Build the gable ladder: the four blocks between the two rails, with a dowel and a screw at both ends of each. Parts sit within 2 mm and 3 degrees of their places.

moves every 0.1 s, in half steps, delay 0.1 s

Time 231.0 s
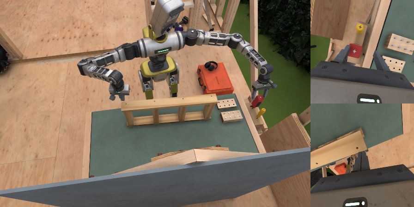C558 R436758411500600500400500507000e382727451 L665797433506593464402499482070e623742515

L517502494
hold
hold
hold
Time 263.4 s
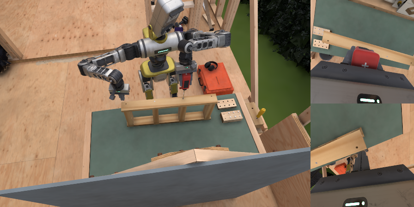C558 R436758412500600500400500507000e382728451 L530727414506592460401500486041e585700471

L501544492
hold
L501544494
L499544494
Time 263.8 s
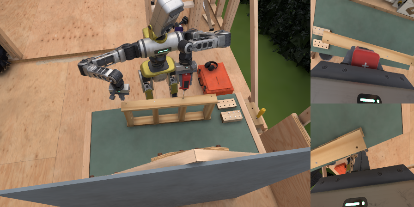C558 R436758412500600500400500507000e382728451 L530728413506592461401500486041e585700471

hold
L499544492
hold
L501544494
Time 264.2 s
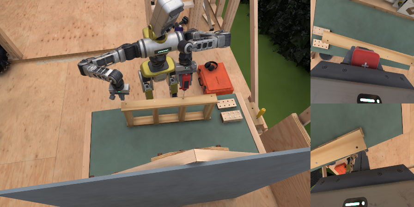C558 R436758412500600500400500507000e382728451 L530728413506592461401500486041e585700471

L501544494
hold
L499544494
L499544494
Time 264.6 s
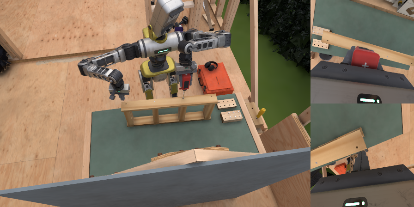C558 R436758412500600500400500507000e382728451 L530729413506592461401500486041e585700471

L499544494
hold
L499544492
L499544494
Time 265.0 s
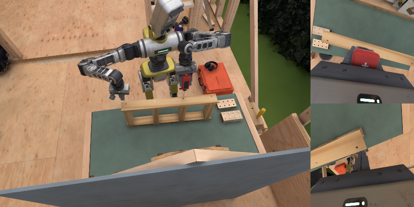C558 R436758412500600500400500507000e382728451 L530729413506592461401500486041e585700471

L499544494
hold
L501544494
L501544494
